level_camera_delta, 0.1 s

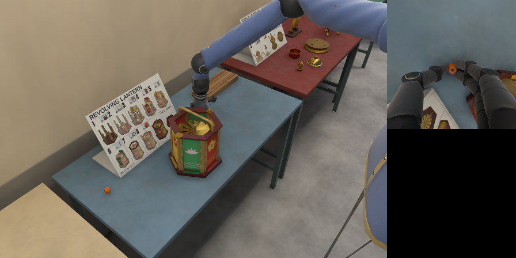R 30 1052 1244, 0 100 0, 42 0 -91, 16, tips 0 -21 177, 15 18 179, -15 18 179. Base. Camera 1078, 0 65 76, 100 0 0

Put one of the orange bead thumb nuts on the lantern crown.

R500500500500500500484t500502499i500498499m500498499 B500500500
